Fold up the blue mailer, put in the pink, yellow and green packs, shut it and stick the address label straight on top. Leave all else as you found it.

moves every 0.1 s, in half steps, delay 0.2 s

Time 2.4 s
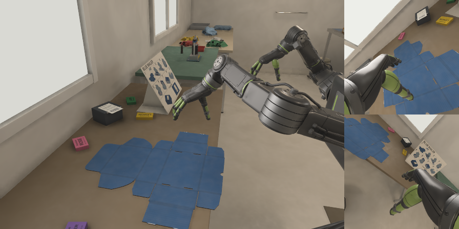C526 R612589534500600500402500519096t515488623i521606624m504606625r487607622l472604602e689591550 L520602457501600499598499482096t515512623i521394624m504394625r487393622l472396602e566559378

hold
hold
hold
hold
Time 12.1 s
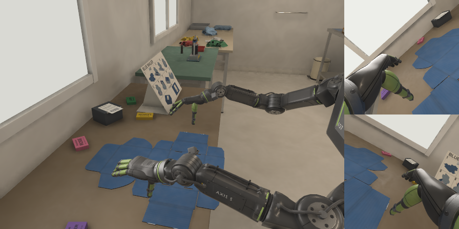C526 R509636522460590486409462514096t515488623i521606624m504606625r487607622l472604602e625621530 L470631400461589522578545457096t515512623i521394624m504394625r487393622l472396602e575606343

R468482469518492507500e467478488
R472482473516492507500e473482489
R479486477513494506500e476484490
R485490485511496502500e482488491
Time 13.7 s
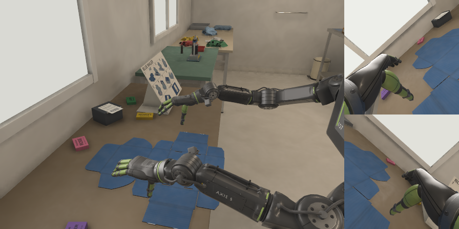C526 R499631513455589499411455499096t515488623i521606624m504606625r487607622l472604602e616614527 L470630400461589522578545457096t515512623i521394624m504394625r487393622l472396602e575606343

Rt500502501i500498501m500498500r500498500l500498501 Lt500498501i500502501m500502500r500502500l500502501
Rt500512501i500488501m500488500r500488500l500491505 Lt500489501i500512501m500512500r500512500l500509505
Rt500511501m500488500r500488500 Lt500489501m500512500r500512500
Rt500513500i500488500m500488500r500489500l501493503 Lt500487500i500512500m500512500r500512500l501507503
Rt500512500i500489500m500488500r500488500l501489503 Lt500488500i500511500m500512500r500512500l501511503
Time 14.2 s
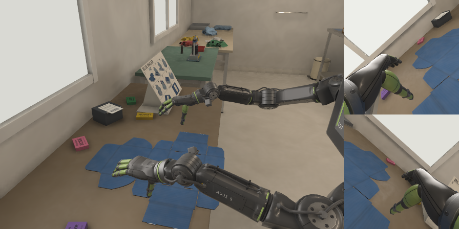C526 R499631513455589499411455499087t515496624i521597626m504599625r488599622l472599605e616614527 L470630400461589522578545457087t515505624i521403626m504401625r488401622l472401605e575606343

Rt500512500i500488500m500488500r500488500l500488502 Lt500488500i500512500m500512500r500512500l500512502
Rt500514500i500489500m500488500r500488500l499489500 Lt500486500i500511500m500512500r500512500l499511500
Rt500506500l499496499 Lt500498500i500503500m500504500r500506500l499504499
Rt500509499m500498499r500495500l500498499 Lt500491499i500504499m500502499r500505500l500502499
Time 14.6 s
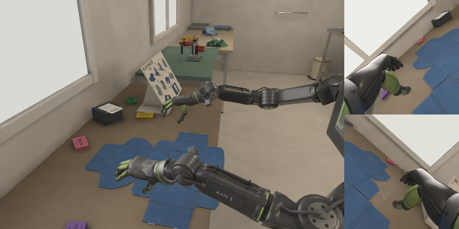C526 R499631513455589499411455499054t515512624i521581626m504582625r488582622l473581610e616614527 L470630400461589522578545457054t515488624i521419626m504418625r488418622l473419610e575606343

Rt500502500i500496500m500495500r500495500l500497500 Lt500497500i500505500m500505500r500505500l500503500
Rt500503500 Lm500505500
Rt501509499i500493499m500496500 Lt500498500m500504500
Rt500500501i500499500m500499500 Lt500490499i500505500
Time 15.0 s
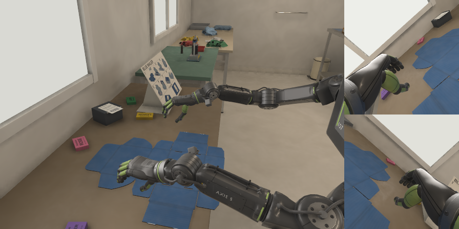C526 R499631513455589499411455499043t515518624i521576626m504577625r488576622l472578609e616614527 L470630400461589522578545457044t515482624i521424625m504423625r488424622l472422609e575606343

Rt500498500 Lt499500500i500501500m500501500
Lt500501500
R502496500t500499500 Li500498500
hold
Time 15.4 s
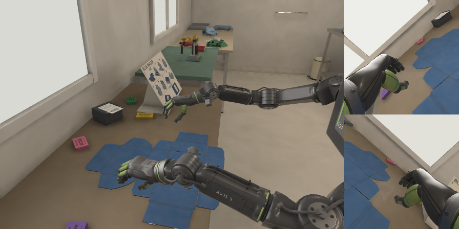C526 R499631513455589499411455499040t515520624i521574626m504575625r488575622l472577609e616614527 L470630400461589522578545457037t515478624i521427625m504425625r488425622l472423609e575606343

hold
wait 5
R497528496 L500530498
R493560495 L493562497
R489576494 L491578496
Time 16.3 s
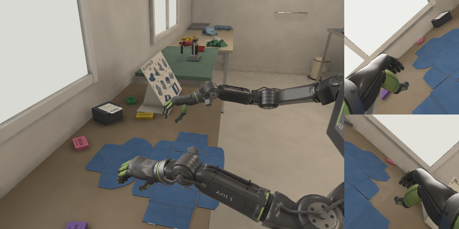C526 R498632513455589499411455499040t515519624i521574626m504575625r488575622l472577609e616615527 L470633399460589522578545457039t515480624i521426626m504425625r488425622l472423609e575607343

R489566496 L491568498
R495540497 L495542497
R502512500
L504494499500500502500
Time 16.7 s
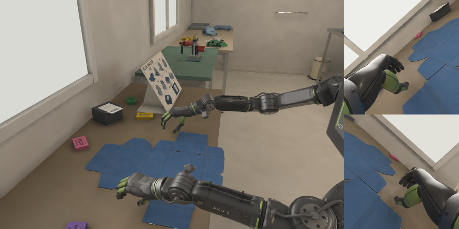C526 R496647512455589499411455498040t515519624i521574626m504575625r488575622l472577609e615619523 L468647399461589522578545457039t515480624i521426626m504425625r488425622l472423609e575612348

hold
hold
hold
R500496498
R500496500
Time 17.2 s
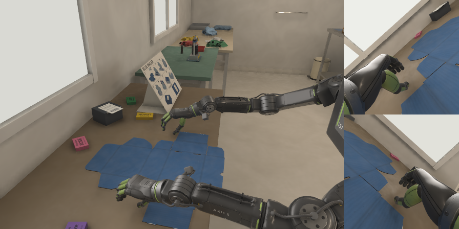C526 R496647512455589499411455499040t515519624i521574626m504575625r488575622l472577609e615620523 L468647399460589522578545457039t515480624i521426626m504425625r488425622l472423609e575612348

hold
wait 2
R502500500 L504500499
R502504498 L502504500
R504508497 L502508500
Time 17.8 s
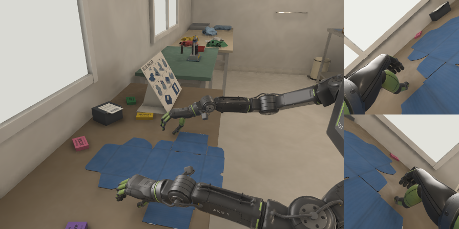C526 R496647513455589499411455498040t515519624i521574626m504575625r488575622l472577609e615619523 L468647399460589522578545457039t515480624i521426626m504425625r488425622l472423609e575612348

R504510499 L504510501
R502510500 L504510501
R502498500 L504496499
R502496500 L502492500
